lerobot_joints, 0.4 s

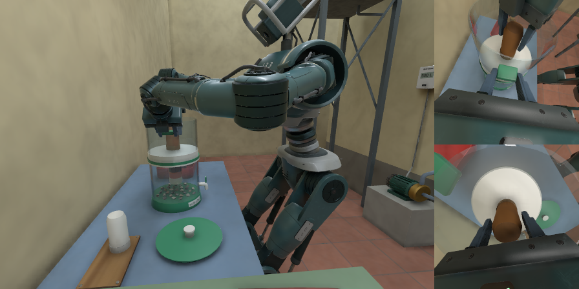R joints 91 25 -87 95 91 -93 -164, 459 -68 300, 0 0 -100, -82 58 0, 63. L joints 75 46 -76 101 115 -58 -48, 462 55 316, -3 -76 -65, -100 3 1, 40. Torso joints 370. Base. Camera 384 774 441, -12 -96 -23, -99 13 -2
{"right_j1.pos": 91.0, "right_j2.pos": 25.4, "right_j3.pos": -87.1, "right_j4.pos": 95.5, "right_j5.pos": 91.4, "right_j6.pos": -93.1, "right_j7.pos": -164.5, "right_grip.pos": 57, "left_j1.pos": 75.0, "left_j2.pos": 46.4, "left_j3.pos": -76.3, "left_j4.pos": 100.8, "left_j5.pos": 115.3, "left_j6.pos": -57.6, "left_j7.pos": -48.1, "left_grip.pos": 36, "t1.pos": 369.5, "forward.pos": 0.0, "left.pos": 0.0, "turn_left.pos": 0.0}

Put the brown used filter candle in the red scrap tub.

{"right_j1.pos": 92.7, "right_j2.pos": 25.2, "right_j3.pos": -88.2, "right_j4.pos": 95.1, "right_j5.pos": 93.1, "right_j6.pos": -92.9, "right_j7.pos": -130.2, "right_grip.pos": 57, "left_j1.pos": 75.6, "left_j2.pos": 46.3, "left_j3.pos": -76.0, "left_j4.pos": 100.8, "left_j5.pos": 115.8, "left_j6.pos": -58.4, "left_j7.pos": -48.0, "left_grip.pos": 27, "t1.pos": 363.5, "forward.pos": 0.0, "left.pos": 0.0, "turn_left.pos": 0.0}
